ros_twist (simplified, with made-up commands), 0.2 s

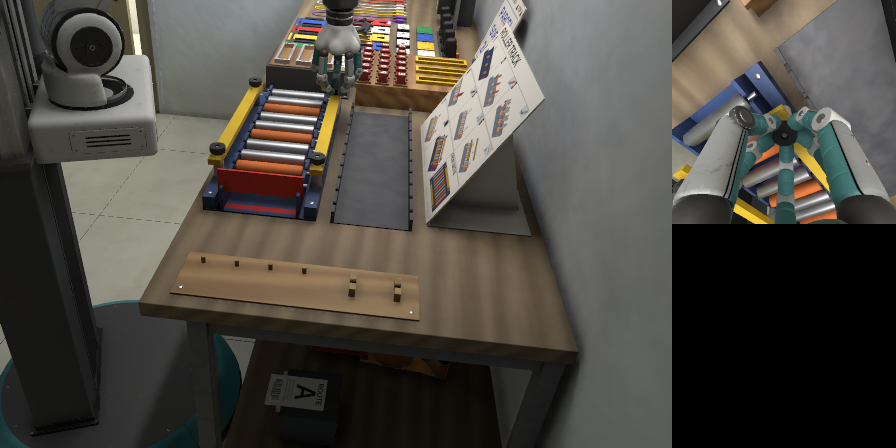R 571 162 893, 0 0 -100, -34 -94 0, 22, tips 0 -19 145, 19 -6 146, 15 12 146, -8 16 145, -18 -4 145. Base. Camera 176 -1116 1425, 26 78 -56, 96 -27 6

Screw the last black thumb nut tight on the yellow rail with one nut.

twist: {linear: {x: -0.001, y: 0.003, z: -0.005}, angular: {x: 0.00, y: 0.00, z: 0.02}}
gripper: {position: 0.007}
thumb: {thumb_x: 0.000, thumb_y: 0.000, thumb_z: 0.000}
index: {index_x: 0.000, index_y: 0.000, index_z: 0.000}
middle: {middle_x: -0.007, middle_y: 0.004, middle_z: 0.000}
ring: {ring_x: -0.006, ring_y: -0.001, ring_z: 0.000}
little: {little_x: 0.000, little_y: 0.000, little_z: 0.000}
cmd_vel: {linear: {x: 0.000, y: 0.000}, angular: {z: 0.00}}
